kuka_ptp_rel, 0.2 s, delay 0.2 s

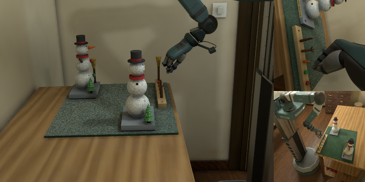R joints -3 81 138 -87 -38, 357 5 115, 29 -36 -89, 84 53 6, 0, tips 15 39 125, 16 53 126, 7 44 70. Torso joints 941. Base. Camera 467 1360 517, 2 -94 -34, -100 -1 -3

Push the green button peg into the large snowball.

PTP_REL {A1 3.08, A2 -1.50, A3 -4.04, A4 9.39, A5 6.14}
GRIP(15.5)
SET_middle({middle_x -1.0, middle_y -0.1, middle_z 0.3})
